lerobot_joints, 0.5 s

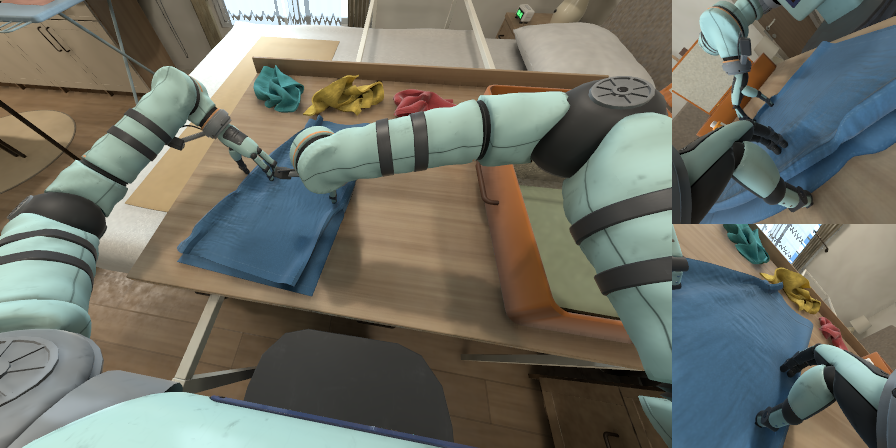R joints 105 22 -88 97 93 -108 148, 494 64 17, 0 0 -100, 98 -22 0, 59, tips 13 6 106, 18 76 106, 4 78 105. L joints 54 59 -29 81 146 -110 -39, 516 267 15, -2 -10 -100, 18 98 -10, 60, tips 12 -3 105, 18 -76 106, 3 -76 105. Torso joints 187. Base. Head 9 49. Camera 168 13 420, 49 10 -87, 15 -99 -3
{"right_j1.pos": 105.4, "right_j2.pos": 22.0, "right_j3.pos": -88.0, "right_j4.pos": 96.7, "right_j5.pos": 92.6, "right_j6.pos": -107.7, "right_j7.pos": 147.6, "right_grip.pos": 73, "right_thumb_x.pos": 13.2, "right_thumb_y.pos": 5.6, "right_thumb_z.pos": 105.6, "right_index_x.pos": 17.7, "right_index_y.pos": 76.0, "right_index_z.pos": 106.5, "right_middle_x.pos": 3.7, "right_middle_y.pos": 78.0, "right_middle_z.pos": 105.0, "left_j1.pos": 54.3, "left_j2.pos": 59.5, "left_j3.pos": -28.7, "left_j4.pos": 81.0, "left_j5.pos": 145.5, "left_j6.pos": -109.8, "left_j7.pos": -39.3, "left_grip.pos": 75, "left_thumb_x.pos": 11.9, "left_thumb_y.pos": -2.6, "left_thumb_z.pos": 104.7, "left_index_x.pos": 18.0, "left_index_y.pos": -75.6, "left_index_z.pos": 105.6, "left_middle_x.pos": 3.4, "left_middle_y.pos": -75.6, "left_middle_z.pos": 105.1, "t1.pos": 187.1, "forward.pos": 0.0, "left.pos": 0.0, "turn_left.pos": 0.0, "pan.pos": 8.5, "tilt.pos": 48.7}

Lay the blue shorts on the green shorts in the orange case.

{"right_j1.pos": 105.2, "right_j2.pos": 22.0, "right_j3.pos": -87.9, "right_j4.pos": 96.4, "right_j5.pos": 92.5, "right_j6.pos": -107.4, "right_j7.pos": 147.3, "right_grip.pos": 71, "right_thumb_x.pos": 13.0, "right_thumb_y.pos": 5.8, "right_thumb_z.pos": 104.4, "right_index_x.pos": 17.7, "right_index_y.pos": 75.0, "right_index_z.pos": 105.1, "right_middle_x.pos": 3.7, "right_middle_y.pos": 74.4, "right_middle_z.pos": 105.3, "left_j1.pos": 54.3, "left_j2.pos": 59.1, "left_j3.pos": -28.7, "left_j4.pos": 80.3, "left_j5.pos": 145.4, "left_j6.pos": -109.8, "left_j7.pos": -39.7, "left_grip.pos": 36, "left_thumb_x.pos": 13.4, "left_thumb_y.pos": -16.9, "left_thumb_z.pos": 104.7, "left_index_x.pos": 17.4, "left_index_y.pos": -64.7, "left_index_z.pos": 105.6, "left_middle_x.pos": 3.4, "left_middle_y.pos": -67.2, "left_middle_z.pos": 104.6, "t1.pos": 186.4, "forward.pos": 0.0, "left.pos": 0.0, "turn_left.pos": 0.0, "pan.pos": 8.5, "tilt.pos": 48.7}
